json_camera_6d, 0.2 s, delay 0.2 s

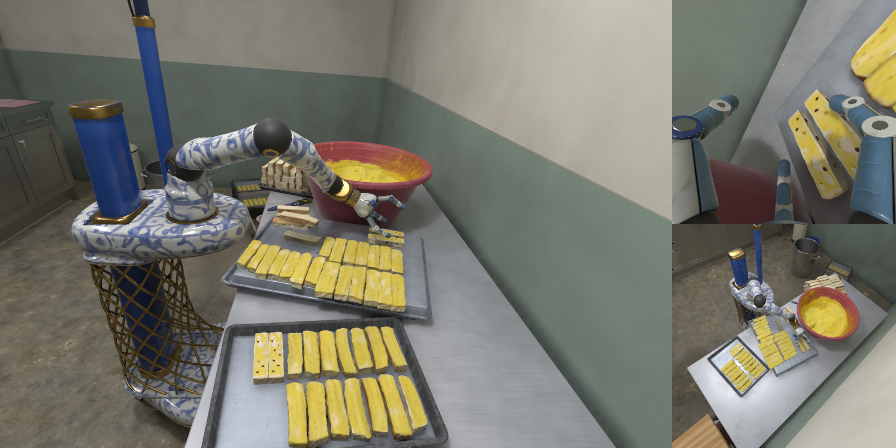R 196 -13 1177, 84 48 24, -54 74 41, 112, tips 0 -64 147, 55 32 146, -55 32 147. Base. Camera 1489, 7 -88 -47
{"arm": {"position": [0.196, -0.013, 1.177], "rotation": [-0.020, 0.469, -0.883, -0.536, 0.740, 0.406], "gripper": 0.112, "thumb": [0.000, -0.064, 0.147], "index": [0.055, 0.032, 0.146], "middle": [-0.055, 0.032, 0.147]}, "base": [0.000, 0.000, 0.000]}

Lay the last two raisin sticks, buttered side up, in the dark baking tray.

{"arm": {"position": [0.194, 0.016, 1.192], "rotation": [-0.020, 0.469, -0.883, -0.537, 0.740, 0.405], "gripper": 0.112, "thumb": [0.000, -0.064, 0.147], "index": [0.055, 0.032, 0.146], "middle": [-0.055, 0.032, 0.146]}, "base": [0.000, 0.000, 0.000]}
